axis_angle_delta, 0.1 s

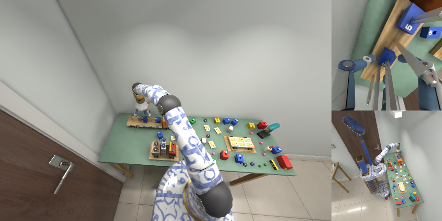R 548 359 123, -6 0 -100, -100 2 6, 58, tips 0 -37 147, 33 19 146, -32 18 146. Base. Camera 18 156 800, 66 4 -75, 6 -100 0

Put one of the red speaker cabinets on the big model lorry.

position: 0.0 0.0 0.7; gripper: 5.8; thumb: 0.0 0.0 0.0; index: 0.0 0.0 0.0; middle: 0.0 0.0 0.1
base: 0.0 0.0 0.0
